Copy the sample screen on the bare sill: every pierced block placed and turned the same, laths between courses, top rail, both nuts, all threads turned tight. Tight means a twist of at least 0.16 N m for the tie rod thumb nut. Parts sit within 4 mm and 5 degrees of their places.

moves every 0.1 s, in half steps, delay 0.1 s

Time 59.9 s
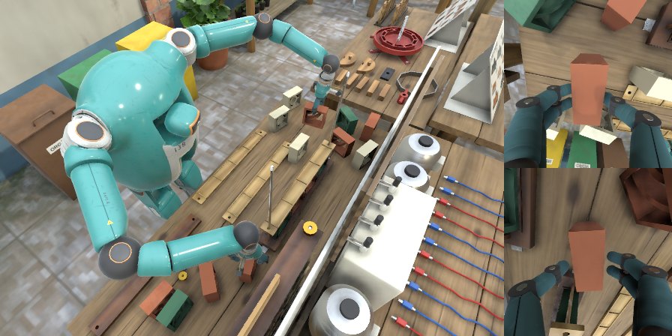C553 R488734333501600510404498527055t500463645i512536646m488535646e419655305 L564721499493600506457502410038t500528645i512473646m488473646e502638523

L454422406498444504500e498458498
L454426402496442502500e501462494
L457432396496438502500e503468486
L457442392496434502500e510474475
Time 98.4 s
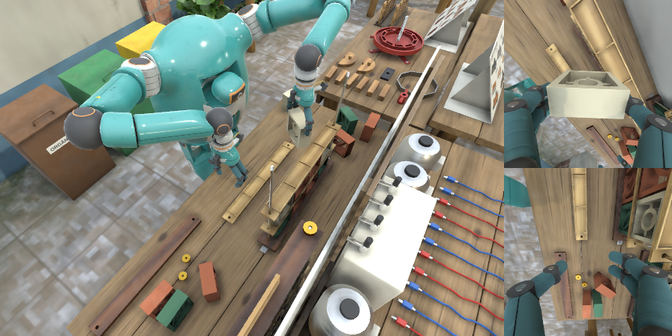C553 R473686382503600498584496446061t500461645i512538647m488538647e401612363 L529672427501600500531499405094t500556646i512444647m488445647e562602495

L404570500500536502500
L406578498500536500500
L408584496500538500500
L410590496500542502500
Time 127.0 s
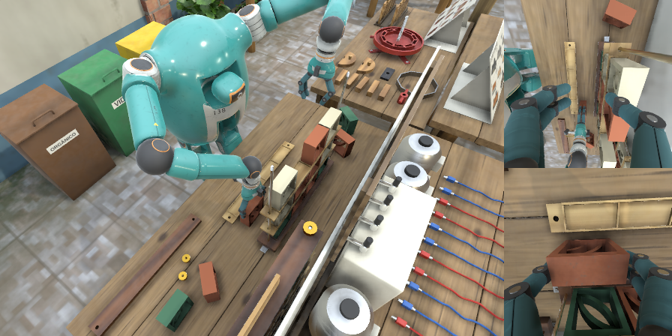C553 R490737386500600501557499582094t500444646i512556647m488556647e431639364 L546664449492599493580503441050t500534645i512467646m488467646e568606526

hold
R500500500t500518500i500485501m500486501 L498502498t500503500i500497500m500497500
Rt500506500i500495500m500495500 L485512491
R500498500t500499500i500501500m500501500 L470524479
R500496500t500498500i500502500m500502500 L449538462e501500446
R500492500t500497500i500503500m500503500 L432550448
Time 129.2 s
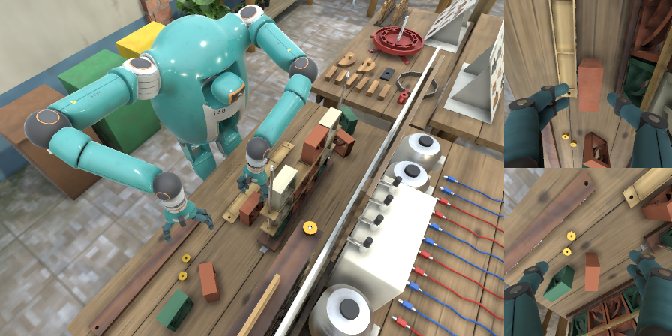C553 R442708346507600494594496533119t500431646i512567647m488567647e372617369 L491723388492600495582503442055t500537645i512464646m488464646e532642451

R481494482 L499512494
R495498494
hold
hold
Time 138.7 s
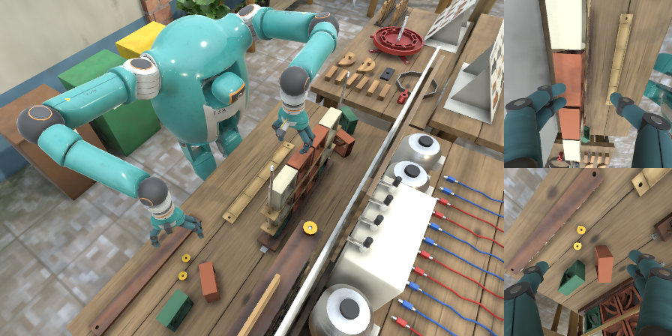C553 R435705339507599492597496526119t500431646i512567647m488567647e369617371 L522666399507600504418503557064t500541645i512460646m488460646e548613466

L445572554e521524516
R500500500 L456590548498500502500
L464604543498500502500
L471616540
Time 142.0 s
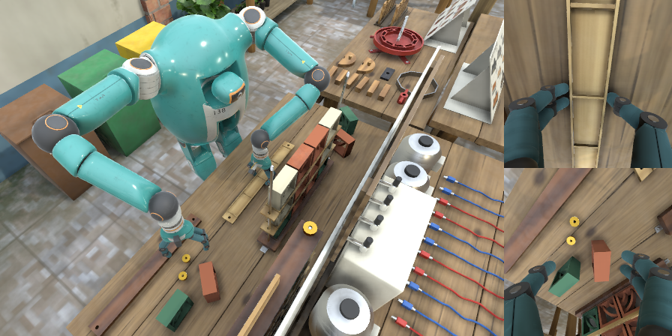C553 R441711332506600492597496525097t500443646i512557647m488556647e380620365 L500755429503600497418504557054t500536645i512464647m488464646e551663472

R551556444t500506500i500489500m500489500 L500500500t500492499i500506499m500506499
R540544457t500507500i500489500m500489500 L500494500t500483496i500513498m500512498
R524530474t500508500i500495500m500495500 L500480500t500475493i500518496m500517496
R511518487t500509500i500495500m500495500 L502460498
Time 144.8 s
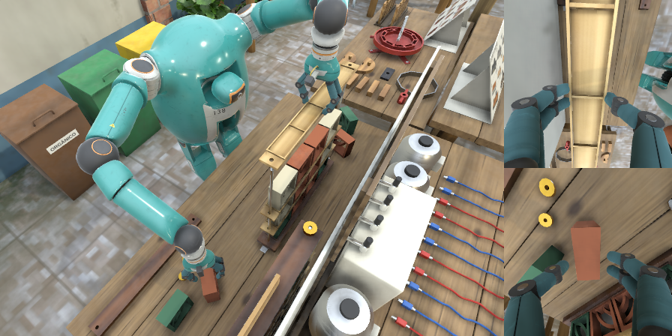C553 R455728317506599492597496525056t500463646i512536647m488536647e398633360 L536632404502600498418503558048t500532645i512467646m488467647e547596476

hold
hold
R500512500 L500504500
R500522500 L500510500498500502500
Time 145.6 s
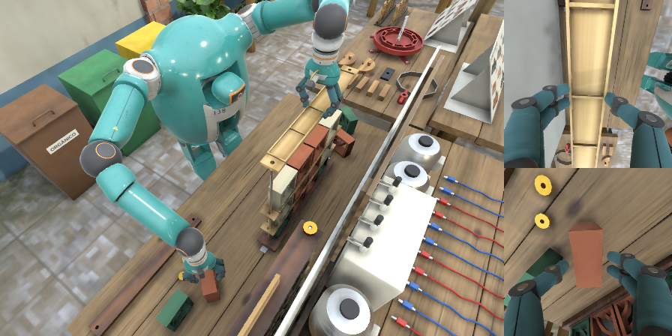C553 R455733317506599492597496525056t500463646i512536647m488536647e400636360 L536635403502600497418503558048t500532645i512467646m488467647e549597476

L500528500
R500502500 L500528500
L500518500
hold
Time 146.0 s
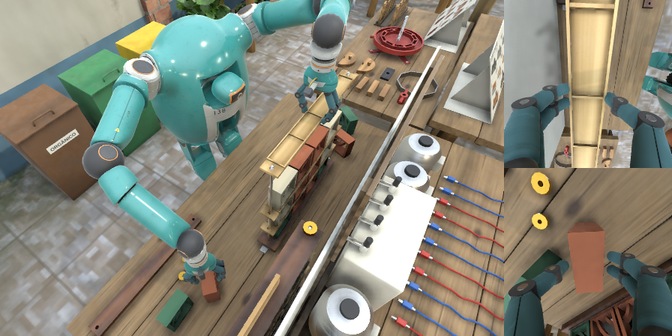C553 R455734317506599492597496525056t500463646i512536647m488536647e400637360 L536640403502600497418503558048t500532645i512467646m488467647e551600477

hold
hold
L500518500
L500540500
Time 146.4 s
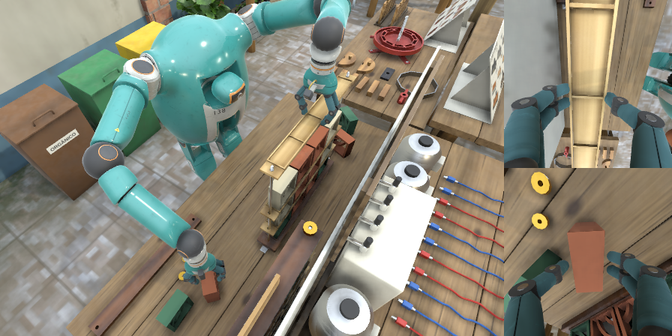C553 R455734317506599492597496525056t500463646i512536647m488536647e400637360 L536642403502600497418503557048t500532645i512467646m488467647e551600477

L500564500
L500578500
L500584500
L500578500500500500500
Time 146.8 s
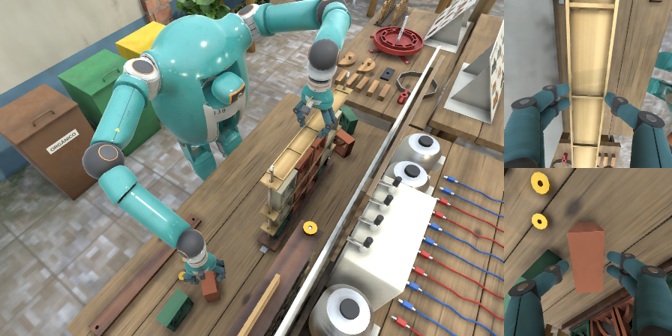C553 R455734317506599492597496525056t500463646i512536647m488536647e400637360 L537656403502600497418503557048t500532645i512467646m488467647e554606477

L500560500
L500542500e502512498
L500528500
L498520500500500500500
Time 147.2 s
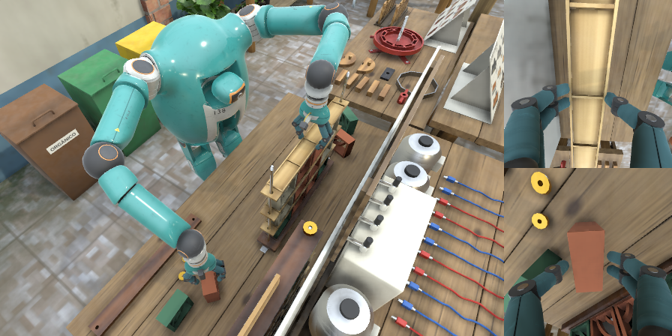C553 R455734317507599492597496525056t500463646i512536647m488536647e400637360 L537668403502600497418503557048t500532645i512467646m488467647e556612477

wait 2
L500500500
hold
Rt500504500i500495500m500496500 Lt500483495i500514497m500514497
Rt500512500i500488500m500488500 Lt500494499i500505499m500505499
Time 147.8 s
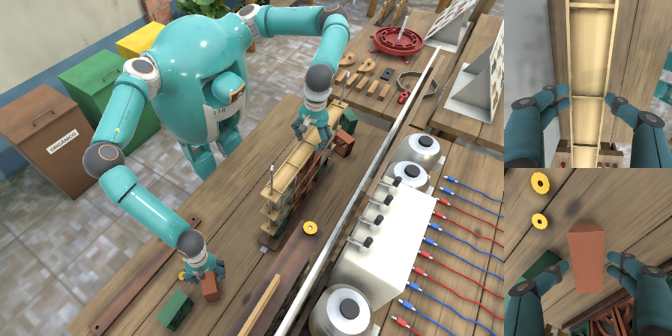C553 R455734317506599492597496525056t500463646i512536647m488536647e400637360 L537670403502600497418503557048t500532645i512467646m488467647e557613477

R500502500t500509500i500492500m500492500 L500498500t500501500i500499500m500499500
Rt500507499i500495499m500495499 Lt500502500i500498500m500498500
R500504500t500513496i500490497m500490497 L500494500t500503500i500497500m500497500
Rt500521492i500483495m500484495 L500482500t500504500i500496500m500496500
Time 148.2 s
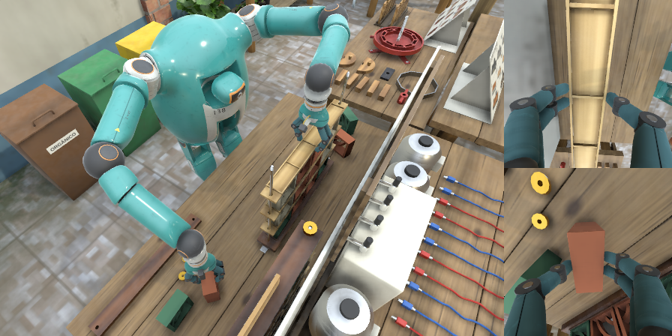C553 R455735317506599492597496525041t500470646i512529647m488529647e400637360 L537670403502600497418503557052t500534645i512465647m488465647e557613477

R500504500t500522492i500482495m500483495 L500472502t500505500i500496500m500496500
R500500500t500522492i500482495m500482495 L501474514500492500500i500498500m500498500
R500494500 L503480530502482498500t500502500m500499500
R502484500 L506478553502470498500
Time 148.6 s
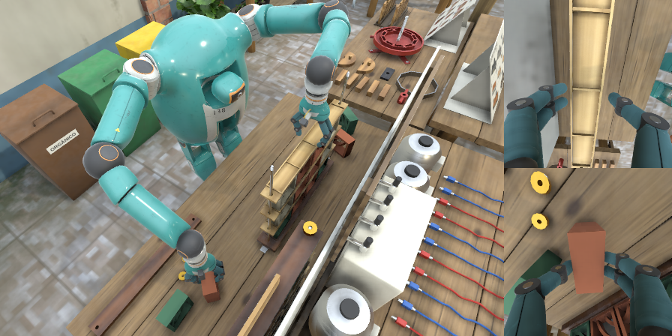C553 R455735317506599492597496525038t500472645i512528646m488528646e400637360 L537665405502600497416503554060t500539645i512462647m488462647e557610478

R504470502498496500500 L508472575502458498500
R507458515498486500500 L512464599504448500500
R512450529500472502500 L516460616506440501500
R520432544500456502500 L522458620506438501500
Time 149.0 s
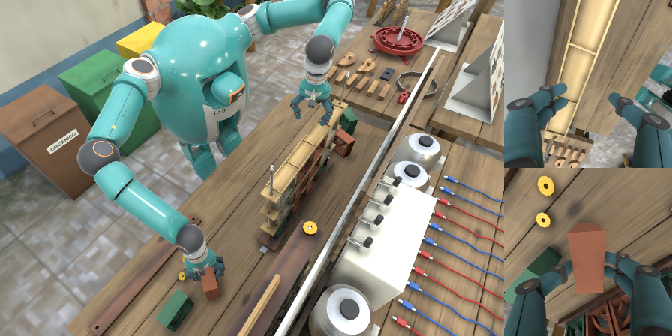C553 R456730318507599492596496529038t500472645i512528646m488528646e399634360 L538660419504600500404504529060t500539645i512462647m488462647e561605491

R529416559498442502500 L530460621506440501500e515470612
R532404567498434502500e479442508 L538466618506446501500e509478613
R534398571498430502500e483444511 L549472610506452501500e505492611
R536394573498428502500e485450513 L566486600504460502500e503506605
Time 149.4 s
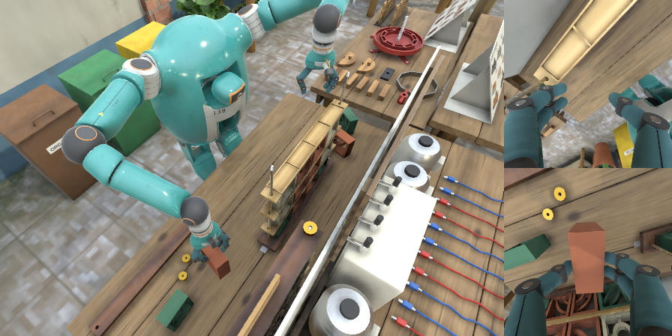C553 R461714330508599493577498564038t500472645i512528646m488528646e394624361 L545651445503600504401503486060t500539645i512462647m488462647e565599514

R536394573500428500500e491456511 L581502587504466502500e500516594
R536396573500430500500 L593526568504472502500e500522570
R536394569498432500500 L598544548504476500500
R538392569498432500500 L596564530502478500500
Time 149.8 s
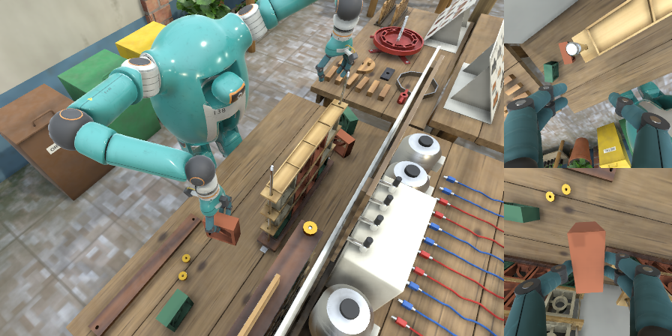C553 R469688348511599496527501596038t500472645i512528646m488528646e391614364 L564653465499600507409502458060t500539645i512462647m488462647e565602535

R540396570500432502500 L589580520502480500500
R542396568500434500500 L575592510502484498500
R544394568500436498500 L560598505500488498500
R550396568500438498500 L544600502500492498500
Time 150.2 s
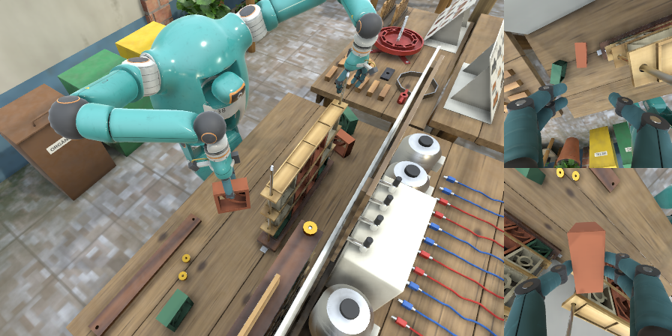C553 R478666363513599500478503597038t500472645i512528646m488528646e395607366 L582671469498600508416503446060t500539645i512462647m488462647e567609538

R559402567498442500500e561460513 L532598501500494498500
R573414564498448500500e579462515 L524598500500494500500
R587428562500454498500e595470518 L520602500498494500500e511532483
R602454557500462498500e609484521 L516614499e512538479
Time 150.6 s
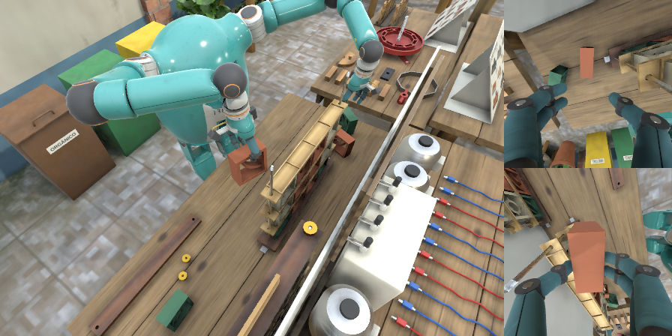C553 R491647378512599504440504580038t500472645i512528646m488528646e408599368 L589692469497600509419503442060t500539645i512462647m488462647e570617535

R612468554500468498500e614488530 L514616497498498498500e510544477
R610490547500474500500e614500534 L510618501e510550473
R605502539500478498500e605508537 L506608502
R592504532500484498500 L502580500
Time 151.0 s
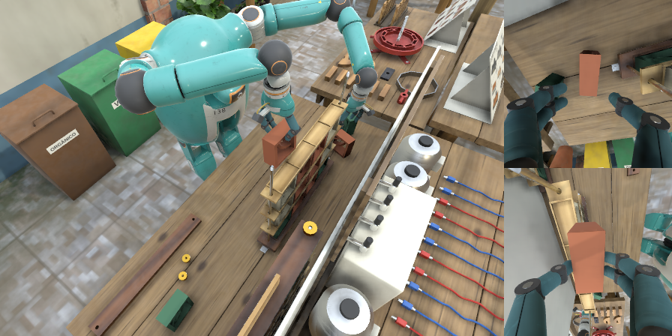C553 R514642389511599507423504564038t500472645i512528646m488528646e432597374 L591717469497600509420503441060t500539645i512462647m488462647e572626530

R574508524498488498500 L500556500
R547510516 L498528500
R523512508500498498500 L498508500
hold
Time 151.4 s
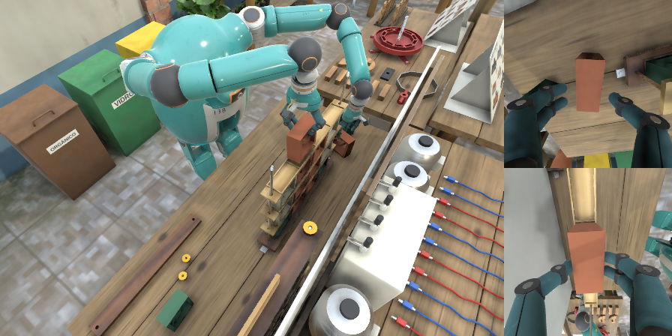C553 R528644394511599507419505558038t500472645i512528646m488528646e448599382 L592727469498600508420503441060t500539645i512462647m488462647e573632526

hold
L500500500
hold
R500498500 L500502500
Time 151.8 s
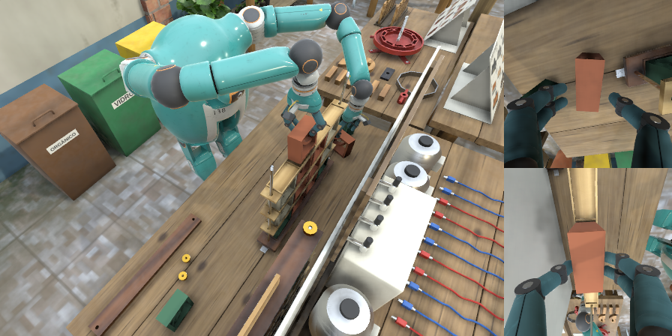C553 R529644394512599507419505558038t500472645i512528646m488528646e449600382 L592727469498600508420503441060t500539645i512462647m488462647e573632527

R502502500500498498500 L500510500t500496500i500503500m500503500
R502508500 L500520500t500498500i500502500m500502500
R500508500 L500528500t500495500i500504500m500504500
R498506500 L500528500t500500501i500501500m500501500
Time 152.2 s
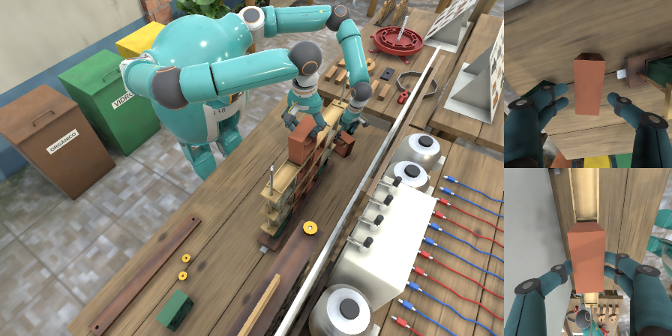C553 R529645394512599508418506557038t500472645i512528646m488528646e448600381 L592730469498600508420503441057t500537645i512463647m488463647e573634526

R496504500 L498522500
R492502497 L498514500t500501500
R496502498502500504500
R504504498503500508500
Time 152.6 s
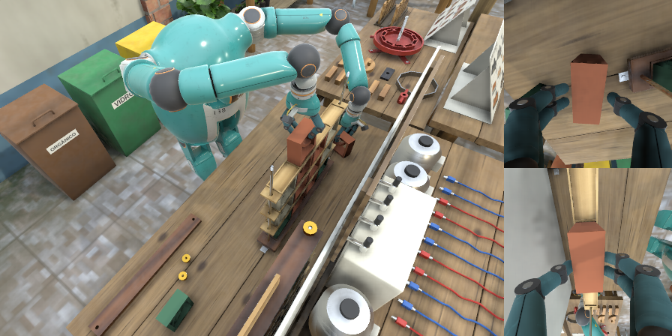C553 R528647393512599508418506557038t500472645i512528646m488528646e448601380 L592735468498600508420503441055t500537646i512464647m488464647e573636525

R512508499503498510500
R514508499501498510500
R508504499501500508500
L500500500
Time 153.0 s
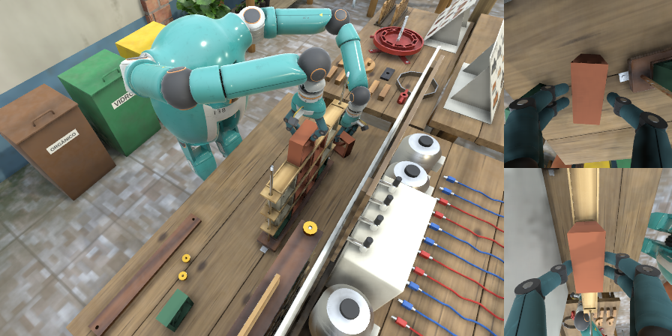C553 R530648393505599510418499557038t500472645i512528646m488528646e453602384 L592735468498600508420503441055t500537645i512464647m488464647e573636525

hold
hold
R502502500t500516495i500486496m500486497 Lt500496500i500504500m500504500
Rt500506499i500495499m500495499 L500502500t500488500i500512500m500512500
R500500500t500499500i500501500m500501500 Lt500497500i500501500m500501500
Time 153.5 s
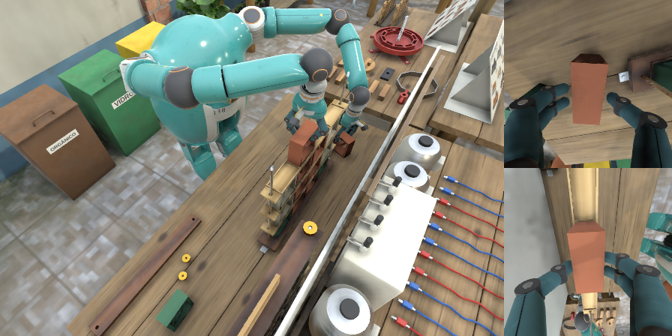C553 R530648393504599510418497557038t500472645i512528646m488528646e454603385 L592735468498600508420503441054t500536645i512465647m488465647e573637525

R500496500t500498500i500502500m500502500 L502502500t500493499i500505499m500505499
R500484500t500497500i500503500m500503500 L500502500t500487496i500510497m500510497
R500472500t500496500i500504500m500504500 L500502500t500477492i500519495m500519495
R490470497500512500500t500494500i500506500m500507500 L500498500t500478493i500518496m500518496
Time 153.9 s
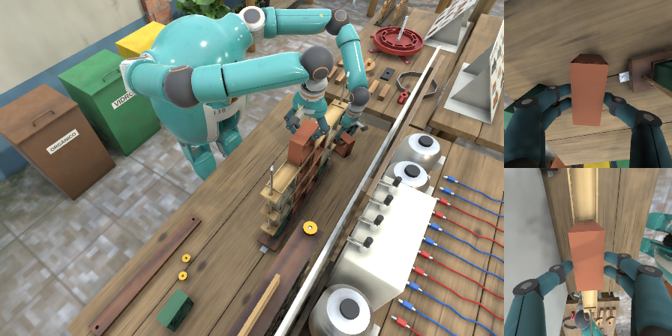C553 R530646393504599510418498557044t500469645i512531646m488531646e454602385 L591735468498600508420503441039t500528645i512471646m488471646e573637524

R479476492500526500500t500494500m500505500 L500492500
R461476483500542500500 L500472500t500478493
R448476476500552500500 L500448498500498500500i500517495m500517495
R429478462500568500500 L498428500500496500500
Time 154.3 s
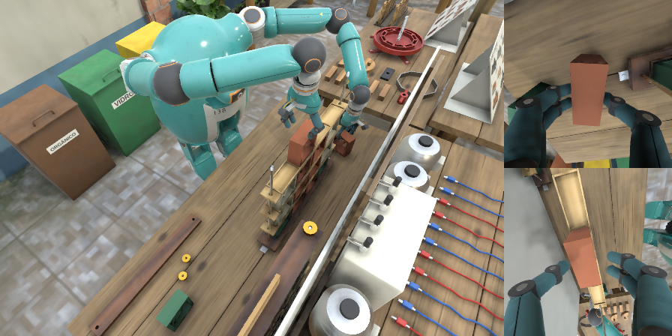C553 R525641390506599509433498574055t500464645i512536646m488536646e449598383 L592732469498600508420503440038t500527645i512472646m488472646e573636525

R414488449500578500500 L494412503502494500500
R407506440500582500500 L487394507502490500500
R407526434500580502500e398490469 L481380508500484500500e489440535
R414542430502572502500 L475378514502476500500e485440537
